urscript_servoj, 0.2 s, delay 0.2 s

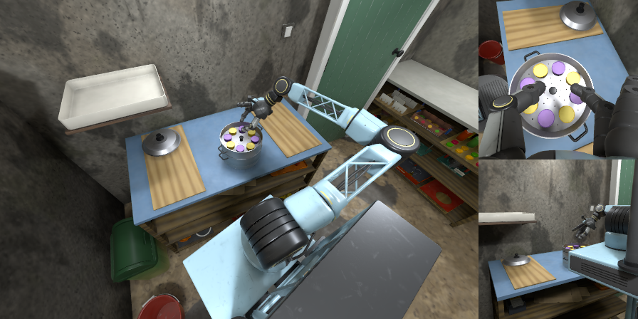R joints 100 87 92 109 -56 64 33, 583 -324 248, 38 53 -76, 84 -53 5, 47, tips 0 -36 176, 30 122 159, 0 34 178, -30 124 157. Torso joints 552. Camera -1 157 925, 48 -37 -80, -61 -79 0
servoj([1.7467, 1.5237, 1.6060, 1.9000, -0.9715, 1.1098, 0.5721])
rq_move(177)
set_thumb([0.000, -0.036, 0.176])
set_index([0.030, 0.122, 0.159])
set_middle([0.000, 0.034, 0.178])
set_ring([-0.030, 0.124, 0.157])
set_torso([0.552])

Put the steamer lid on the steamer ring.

servoj([1.7574, 1.6110, 1.6289, 1.8654, -0.8889, 1.1384, 0.4733])
rq_move(176)
set_thumb([0.000, -0.037, 0.176])
set_index([0.030, 0.126, 0.156])
set_ring([-0.030, 0.124, 0.158])
